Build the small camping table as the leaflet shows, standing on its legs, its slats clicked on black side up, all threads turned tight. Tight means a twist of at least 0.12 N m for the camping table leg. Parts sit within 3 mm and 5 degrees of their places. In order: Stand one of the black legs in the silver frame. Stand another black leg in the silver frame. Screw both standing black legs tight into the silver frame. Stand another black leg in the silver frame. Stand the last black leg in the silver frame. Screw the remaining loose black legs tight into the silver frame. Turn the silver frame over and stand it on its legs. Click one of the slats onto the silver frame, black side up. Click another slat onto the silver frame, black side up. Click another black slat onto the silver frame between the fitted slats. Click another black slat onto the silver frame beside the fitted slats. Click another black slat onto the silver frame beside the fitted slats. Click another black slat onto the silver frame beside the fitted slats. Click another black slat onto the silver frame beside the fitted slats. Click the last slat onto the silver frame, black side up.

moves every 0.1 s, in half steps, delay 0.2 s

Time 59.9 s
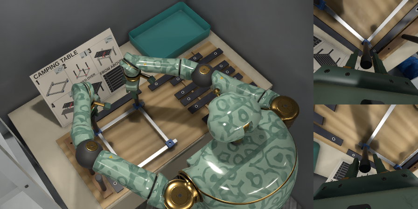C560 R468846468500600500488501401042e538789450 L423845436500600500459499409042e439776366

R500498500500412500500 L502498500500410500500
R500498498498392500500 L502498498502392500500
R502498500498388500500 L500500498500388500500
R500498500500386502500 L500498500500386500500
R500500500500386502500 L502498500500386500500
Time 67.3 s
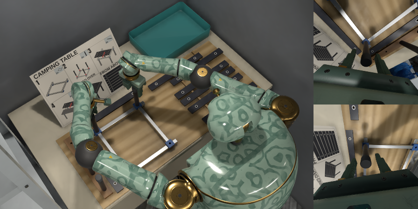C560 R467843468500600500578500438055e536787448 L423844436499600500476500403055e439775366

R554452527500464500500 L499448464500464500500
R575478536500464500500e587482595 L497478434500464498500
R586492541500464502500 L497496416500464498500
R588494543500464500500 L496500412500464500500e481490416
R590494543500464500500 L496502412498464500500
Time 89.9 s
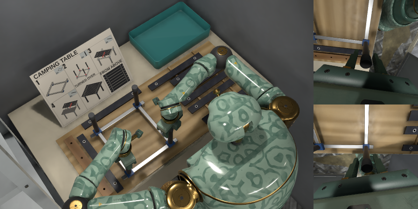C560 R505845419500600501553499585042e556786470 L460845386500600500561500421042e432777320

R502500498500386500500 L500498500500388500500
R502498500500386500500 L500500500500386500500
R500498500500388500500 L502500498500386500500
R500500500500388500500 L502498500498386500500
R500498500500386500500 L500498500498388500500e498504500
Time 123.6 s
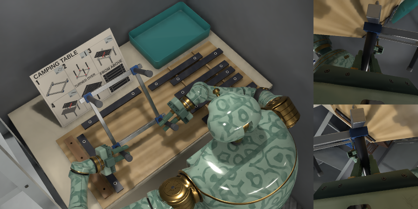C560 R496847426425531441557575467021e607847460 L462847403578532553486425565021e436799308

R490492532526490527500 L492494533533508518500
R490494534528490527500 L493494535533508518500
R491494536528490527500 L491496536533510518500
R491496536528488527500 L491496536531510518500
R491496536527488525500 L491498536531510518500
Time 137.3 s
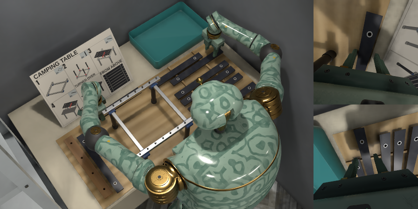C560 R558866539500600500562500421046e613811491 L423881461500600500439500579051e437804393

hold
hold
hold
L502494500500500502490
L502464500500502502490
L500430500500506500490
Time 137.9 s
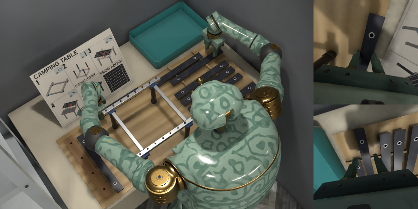C560 R558866539500600500562500421046e613811491 L423881461500600500439500579033e437804393

L500402500500508498500
L502394500500508498500
L502390500500508500500
L500390498500510500500
L503390496500510500500
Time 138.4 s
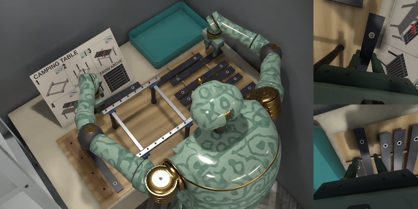C560 R558866539500600500562500421046e613811491 L423863461500600500443500582033e434793391

L509396489500510498500
L517412478500514498500
L524432471500520500500
L523456473500528500500
L517476480500534498500
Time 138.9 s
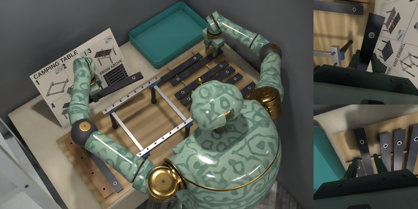C560 R558866539500600500562500421046e613811491 L425836459500600500452500588033e431777386

L514488482498538498500
L514492482500538500500
L515492480500538500500
L517492480500538500500
L519494477500538500500
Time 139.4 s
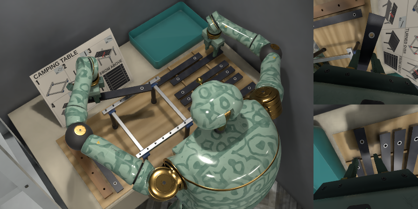C560 R558866539500600500562500421046e613811491 L429829454500600500478500598033e429772380

L519496477500538500500
L519498475500538498500
L519498475500538498500
L521500473500538500500
L523502473500538500500
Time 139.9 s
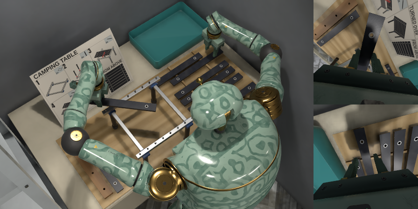C560 R558866539500600500562500421046e613811491 L434828447500600500517500599033e427770375

L523504473500536500500
L522504471500536498500
L522502471500538498500
L522502471500538500500
L523502473500538500500
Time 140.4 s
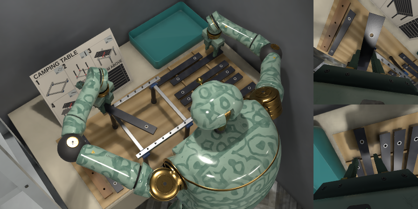C560 R558866539500600500562500421046e613811491 L439829441499600500547500588033e425769369

L523504473500536500500
L519504477500532498500
L514502482500524498500
L509500489500514500500
L505500493498506500500
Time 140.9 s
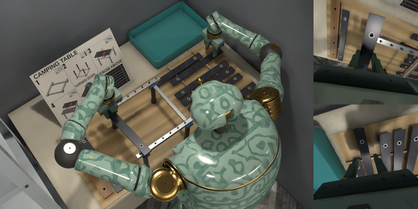C560 R558866539500600500562500421046e613811491 L445830434499600500574500567033e423769364

hold
L500498500
L500498500
hold
R500502500
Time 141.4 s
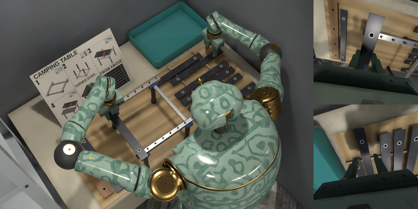C560 R558866539500600500562500421046e613811491 L446830432500600500580500560033e423769363

R498524502 L499506496502498500500
R496546503 L497512492
R496548501 L497514494500498500500
R498536500 L499510496
R502526500 L502506498
R502518500 L502506498
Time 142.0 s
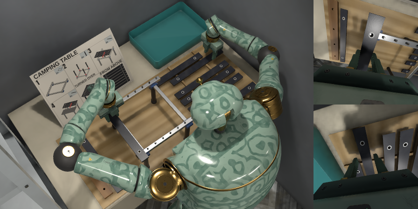C560 R558873539500600500562500421046e611815490 L446833431500600500580500561033e423770362

R500512500 L500506500
R500506500 L500504500
R500502498 L500502500
hold
hold
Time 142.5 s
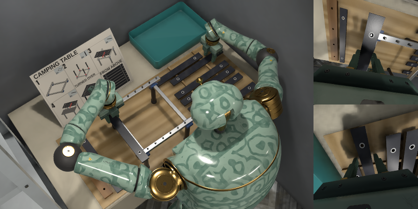C560 R558878540500600500562500421046e610817490 L446834431500600500579500561033e422771362

R500498500500500500474 L502498498500500500511
hold
hold
L500500500
L504498497
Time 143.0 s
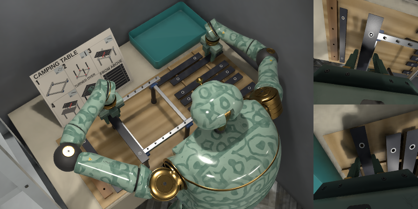C560 R558878539500600500562500421033e610817490 L446835431500600500579500561044e422771362

L518494485
L535488471500500500463
L543488458
L538494455
L526504464
L515514480
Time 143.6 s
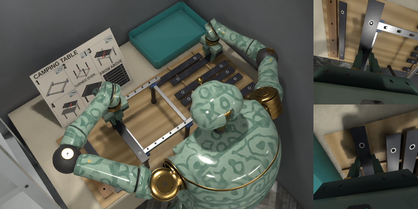C560 R558878539500600500562500421033e610817490 L452833426500600500579500561005e422770359

L507524491
L502528498
L502528498
L500528498
hold
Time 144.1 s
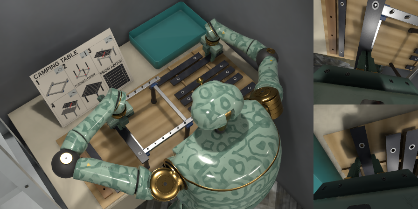C560 R558878539500600500562500421033e610817490 L456835421499600501579500561004e421772357

hold
hold
hold
R498498502
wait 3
R496464503 L502502498
R496428503500498500500 L496480499500500498537e503484492
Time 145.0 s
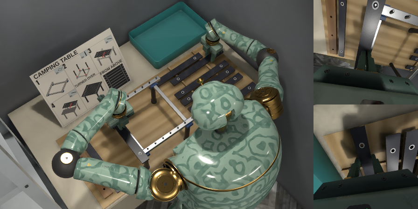C560 R558878539500600500562500421033e610817490 L456835421499600500579500561004e421772357

R500402500500488500500 L471474496
R503394496500478500500 L444482489
R497390496498472500500 L422496486
R491394493498472500500 L408506488
R484394486498472500500 L406524488
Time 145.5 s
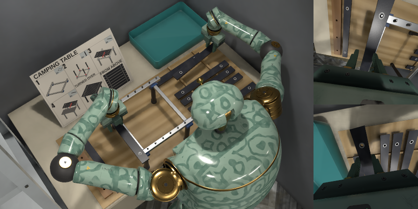C560 R558857540500600501570501429033e612808492 L448831420500600500579500561041e421770353

R475400475500470500500 L414540487
R458412459500470500500 L428560489502498502500
R445430447500472500500 L442576491
R433452438498472500500 L457588494
R426470431498472500500e461472509 L469592496500500502500
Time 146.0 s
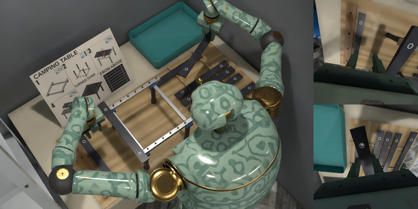C560 R550832533500600501587500450033e610794495 L426841417501600501579499561041e420775345

R424488427500472500500e459478507 L477594497
R422496426500472500500 L481590496
R421502424498470502500 L485572496
R422504426498470502500 L490552497
R422504426498472500500 L494528499
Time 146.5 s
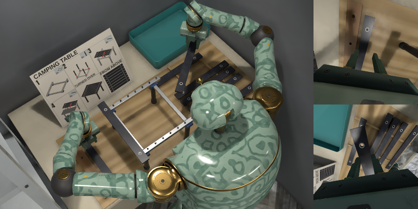C560 R530826514501600501597500474033e600789497 L418865416500600500579500561041e418786346

R422502426498472500500 L498512500
R423502423500472500500 L500502500
R423504423500472502500
R422504426500472502500
R424504425498472500500
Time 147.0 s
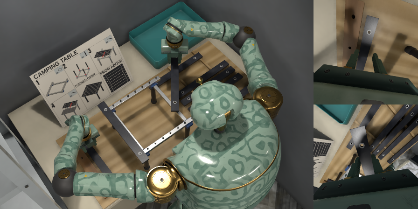C560 R509828494501600501600499501033e581789496 L416871416500600501579500561041e418789347

R422502426498470500500
R422502426500470502500
R424502425500472502500e418504462
R424502425500472502500
R422504426498472502500
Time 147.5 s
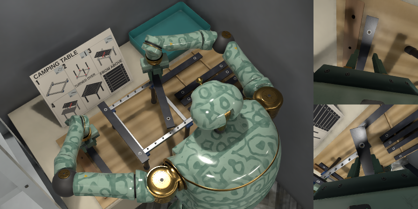C560 R491829476501600500597499525033e560788490 L416871416500600501579500561041e418789347

R422502426498472500500
R424502425500472500500
R424502427500472502500
R435502438500478502500
R449500452500486502500
